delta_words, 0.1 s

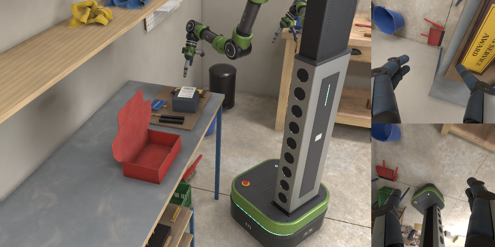R 619 902 2303, 0 100 0, 100 0 8, 126, tips 0 -75 146, 12 74 147, -12 74 147. L -13 914 1934, -15 97 21, -20 18 -96, 93, tips 0 56 146, 12 -55 146, -12 -55 146. Base. Camera 1026, -1 55 83, 100 2 0

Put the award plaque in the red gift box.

R right 0 tipaway 0 L left 18 down 18 near 66 tipnear 13 cw 7 tipright 3 open 1t500500500i500500501m500500501 B500500500
